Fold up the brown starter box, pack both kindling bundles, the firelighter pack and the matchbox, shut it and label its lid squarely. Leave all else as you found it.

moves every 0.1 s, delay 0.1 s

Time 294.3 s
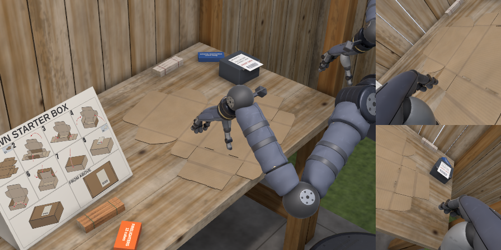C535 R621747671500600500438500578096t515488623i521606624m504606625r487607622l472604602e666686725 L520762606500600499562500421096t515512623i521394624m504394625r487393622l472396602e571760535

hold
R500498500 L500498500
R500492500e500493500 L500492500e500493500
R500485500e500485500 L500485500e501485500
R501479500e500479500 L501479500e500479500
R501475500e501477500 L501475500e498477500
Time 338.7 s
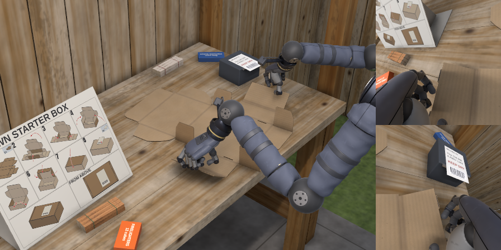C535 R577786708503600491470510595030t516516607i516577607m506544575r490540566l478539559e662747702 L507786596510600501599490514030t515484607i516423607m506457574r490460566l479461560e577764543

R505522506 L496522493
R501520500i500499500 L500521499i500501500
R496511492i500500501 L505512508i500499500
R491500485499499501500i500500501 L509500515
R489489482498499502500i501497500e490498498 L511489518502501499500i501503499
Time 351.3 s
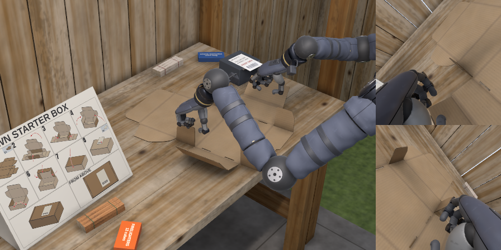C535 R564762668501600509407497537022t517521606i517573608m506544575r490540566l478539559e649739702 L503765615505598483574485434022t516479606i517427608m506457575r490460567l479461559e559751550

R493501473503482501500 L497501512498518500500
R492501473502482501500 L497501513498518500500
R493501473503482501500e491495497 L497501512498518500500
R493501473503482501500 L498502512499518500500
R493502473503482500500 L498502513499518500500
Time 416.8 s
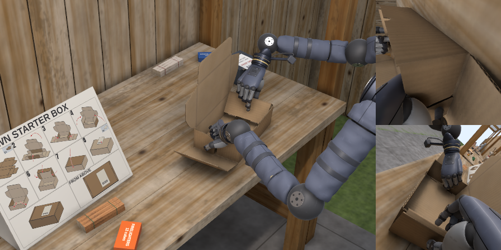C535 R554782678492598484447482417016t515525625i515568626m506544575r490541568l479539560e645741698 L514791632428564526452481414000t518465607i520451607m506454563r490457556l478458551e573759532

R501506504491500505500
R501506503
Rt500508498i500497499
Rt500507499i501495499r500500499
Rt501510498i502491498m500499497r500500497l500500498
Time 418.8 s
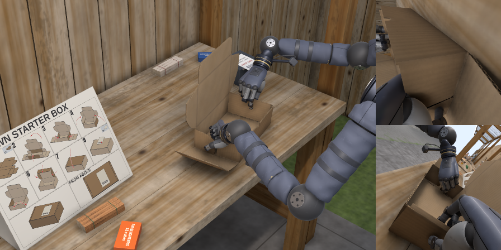C535 R554783679487597478449475418007t515532623i518553622m506553573r490542556l478541551e646742697 L514791632428564526452481414000t518465607i520451607m506454563r490457556l478458551e573759532

R503512506
Rt503528489i500483491m500497496r500501499
R502511505t501514496i499492496m500499499
R501508504t500499500i501500500m500500501r500499500e502500502
R501506503t500498500i502501500m500499500r500499500
R500503502t500497500i501501500m500499500 L498504501501500502500
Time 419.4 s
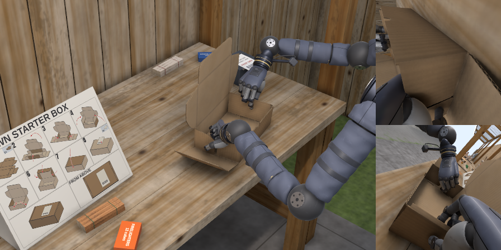C535 R554783679487597478449475418008t515532623i519554622m506555573r490543556l478541551e647742698 L514791632428564526452481414000t518465607i520451607m506454563r490457556l478458551e573759532

R499500501 L498504500502500503500
R500497501498500500500 L498504500502500503500
R500495501497500501500 L499504500502500504500
R500496501496500502500t500499502i497505502m501490501r500499510l501498508 L499504500502500505500
R499498500496500502500t500503501i495505502r500499509 L499504500502500505500
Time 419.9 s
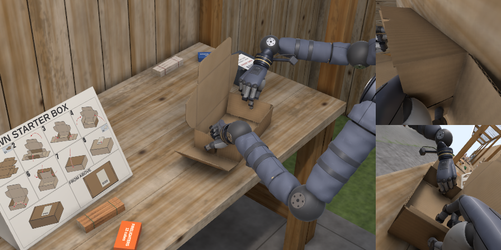C535 R554781679486596475449472419013t515528623i520558623m506554573r490542556l478541551e647742698 L514791632426562527453482414000t518465607i520451607m506454563r490457556l478458551e574760531

Rt501508499i497500500m500494498r500500504l500499503 L499505499503500505500
R499501499499500500500t501506499i499498499r500500497l500500498
Rt500506499i500496499m500500497r500500497
Rt500504500i500499500m500500497r500500497l501501498
Rt499503500r500501499
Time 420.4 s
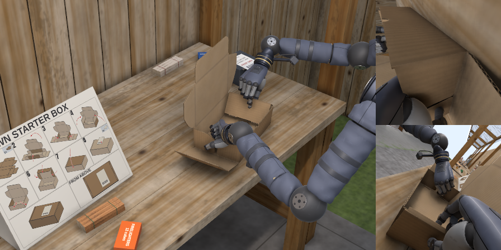C535 R554781679484595472449468420011t515528624i516562624m506546572r490541561l479540555e647743698 L514790632425560528453482413000t518465607i520451607m506454563r490457556l478458551e575760531

Rt499502500i499501501m500499498r500501500l500501500
Rm500498500r500500502l500499502
Rt500501499
Rm500499502r500499502l500499502 Li503515490
Rt501501500i500501500r500500502
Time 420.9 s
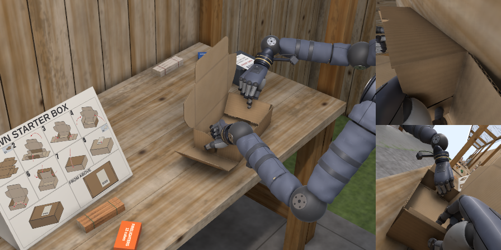C535 R554781679485595472449468420011t514528624i515564626m506544570r490541562l479540556e647743698 L514790632425560528453482413000t518465607i520451607m506454563r490457556l478458551e575760531

R499502500m500500502l500500501
R499506500l501500501
R499510500r500500501
R499513501499499501500
R500517501l500500501
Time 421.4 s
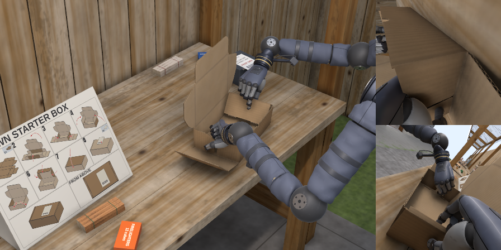C535 R554781679484595472449467420013t514527625i515565626m506544571r490541564l479539558e647743697 L514790632425560528454482413000t518465607i520451607m506454563r490457556l478458551e575760531

R500519500501500498500m500499503
R499521500503501496500
R499522500503500496500m500498505r500500501
R500522501503500496500
R500522501503500495500t501503499i500501500m500500505r500500502l500500501 L499505501500500501500
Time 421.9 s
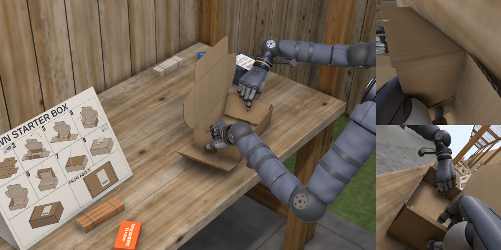C535 R554783679484595475450470419016t514525625i515565626m507546567r490541564l479539558e646743696 L514790632425560528454482413000t518465607i520451607m506454563r490457556l478458551e575760531

R501521502503501495500t501502499i500502500m500499506 L499504502498500498500
R501520502503501495500 L498502503498501497500
R501520501503500495500t501503499m499498508r500499501 L498501504497501495500
R501521501503500494500m499497509 L498500503496500494500
R501521501503500494500m499497511r500499502 L498500503496500493500
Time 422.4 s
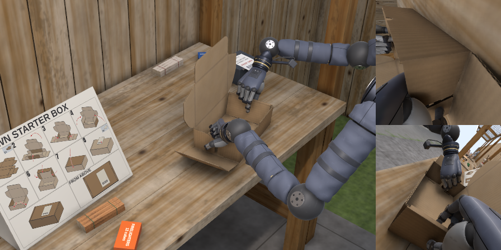C535 R553784678487598482449478417017t515525624i515567626m507546565r490540565l478539559e646742697 L514790632429565526452481414000t518465607i520451607m507454563r490457556l478458551e572759533

R501521501503500495500m499498513 L498501503496500493500
R500521501502500495500t501503500m500498514 L498501502496500494500
R500521501502500494500m500499515r499501503 L498502502498500496500
R500521500t500504500m500500516 L498502502499500498500
Rm499501517
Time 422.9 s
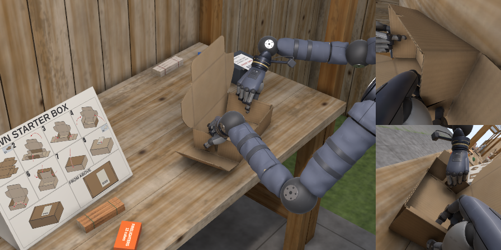C535 R553784678491599489448486416015t515525624i515567626m507543565r490539565l478539559e644740697 L514790632436573522450481415000t518465607i520451608m507454563r490457556l478458551e569757536

R501521501m499502519
Rm499503519
Rm499504520
R501522501500500496500t500504499m499505520r501500500 L498502502500500500500
R501522500m499506521 L499503501502500503500
R500522500501499495500m499507521r500500499 L499505500504500507500
